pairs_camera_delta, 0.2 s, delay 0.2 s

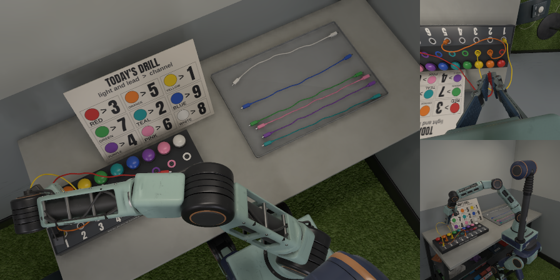R -412 160 953, -24 7 97, -75 62 -23, 11. Base. Camera 1178, -1 -35 -94

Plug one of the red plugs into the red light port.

position x=-10 y=+11 z=+13 rotation rx=+1.0 ry=-0.6 rz=+3.0 grip=-11 | base forward=+0 left=+0 turn_left=+0.0
